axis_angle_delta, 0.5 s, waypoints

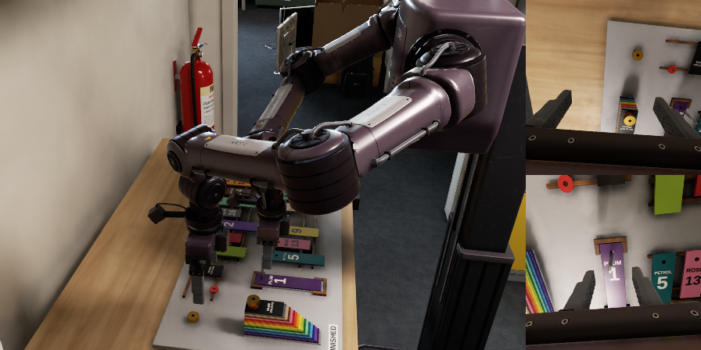R 365 57 832, 0 0 -100, 1 -100 0, 49. L 466 267 934, 0 0 -100, 2 -100 0, 110. Base. Camera 262 1047 1632, 11 -86 -50, -99 -14 3

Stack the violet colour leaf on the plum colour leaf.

right position: 6.6 -7.5 1.7; rotation: -0.80 0.59 -0.10 0.3
left position: 0.0 0.0 0.0
base: 0.0 0.0 0.0
